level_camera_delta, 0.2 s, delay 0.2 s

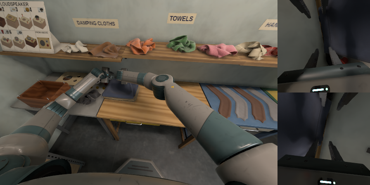R -115 576 729, 3 64 76, 2 -76 64, 45. L -265 575 743, 13 65 75, -11 76 -64, 45. Base. Camera 1433, 0 74 67, 100 0 0

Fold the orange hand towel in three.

R502493526514500500500 L503494525514500498500 B500500500
